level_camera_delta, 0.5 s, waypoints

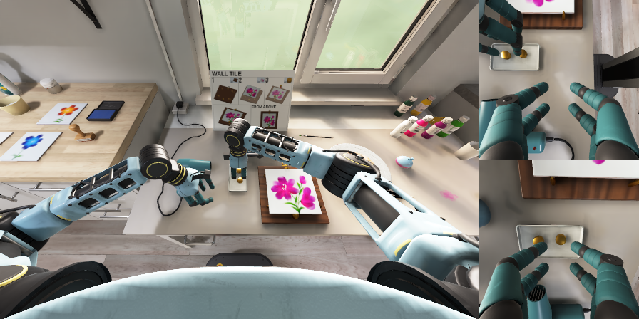R -3 569 338, 1 100 -1, 2 -1 -100, 33, tips 19 -25 131, 19 25 131, -19 25 131, -19 -24 131. L -115 525 221, 41 91 1, 0 1 -100, 30, tips 19 23 131, 19 -23 131, -19 -23 131, -19 23 131. Base. Head 0 55. Camera 653, 0 82 57, 100 0 0

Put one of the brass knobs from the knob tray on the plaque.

R487515497500502500501t500500500i500501500m500500500r500500500 L497501499499500501499t500500500i500500500m500499501r500500499 B500501500 E501500
